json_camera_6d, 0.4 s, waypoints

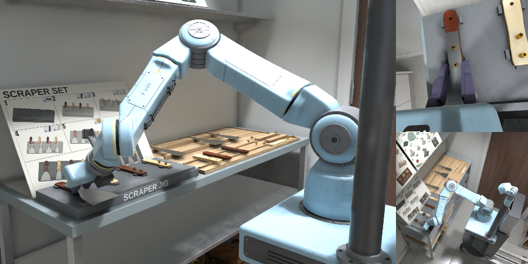R -273 127 945, -54 60 59, 64 -16 75, 20. Base. Camera 363, 0 -98 -20
{"arm": {"position": [-0.273, 0.127, 0.945], "rotation": [-0.547, -0.783, 0.298, 0.637, -0.158, 0.754], "gripper": 0.020}, "base": [0.000, 0.000, 0.000]}

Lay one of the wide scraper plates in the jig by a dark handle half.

{"arm": {"position": [-0.272, 0.128, 0.945], "rotation": [-0.548, -0.782, 0.299, 0.637, -0.158, 0.754], "gripper": 0.032}, "base": [0.000, 0.000, 0.000]}
